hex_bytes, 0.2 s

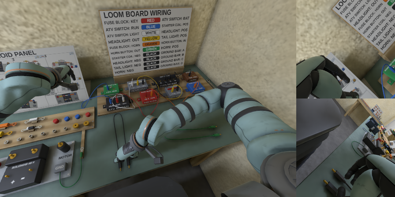R -68 508 133, 0 100 1, -96 0 -27, 10, tips 14 23 90, 14 56 91, 5 37 62. L -296 322 374, -7 94 34, 18 35 -92, 12, tips 13 -22 105, 13 -56 105, 5 -37 62. Base. Head -16 43. Camera 545, 2 74 67, 100 -3 0

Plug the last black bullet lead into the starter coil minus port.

8367F38F8800800800DFB800800800800800800800800800800800800800800800D96800800800800800800800800800800800800800800
